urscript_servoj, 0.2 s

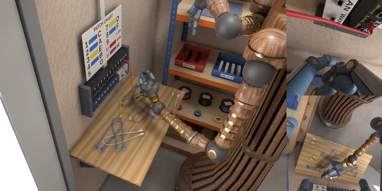R joints -73 103 59 137 -131 -112 -138, 355 -166 592, -20 15 -97, 43 90 5, 195, tips 0 -110 179, 109 0 179, 0 109 179, -109 0 179. L joints 83 15 -112 98 -59 21 -43, 674 -72 231, 63 -76 15, 64 61 46, 0, tips 0 -21 147, 7 -1 178, 0 24 106, -19 5 181. Torso joints 492. Base. Camera 266 1226 1254, 22 -72 -66, -94 -34 5
servoj([-1.2673, 1.7971, 1.0230, 2.3924, -2.2780, -1.9564, -2.4101]) # right
rq_move(0) # right
set_thumb([0.000, -0.110, 0.179]) # right
set_index([0.109, 0.000, 0.179]) # right
set_middle([0.000, 0.109, 0.179]) # right
set_ring([-0.109, 0.000, 0.179]) # right
servoj([1.4533, 0.2704, -1.9530, 1.7178, -1.0213, 0.3740, -0.7490]) # left
rq_move(255) # left
set_thumb([0.000, -0.021, 0.147]) # left
set_index([0.007, -0.001, 0.178]) # left
set_middle([0.000, 0.024, 0.106]) # left
set_ring([-0.019, 0.005, 0.181]) # left
set_torso([0.492])
set_base([0.000, 0.000, 0.0000])

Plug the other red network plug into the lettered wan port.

servoj([-1.2671, 1.7966, 1.0240, 2.3928, -2.2768, -1.9559, -2.4102]) # right
servoj([1.4537, 0.2623, -1.9093, 1.6960, -1.0366, 0.5179, -0.8697]) # left
set_thumb([0.000, -0.026, 0.140]) # left
set_index([-0.003, 0.000, 0.172]) # left
set_middle([0.000, 0.026, 0.112]) # left
set_ring([-0.011, 0.004, 0.177]) # left
set_base([0.000, 0.000, 0.0006])
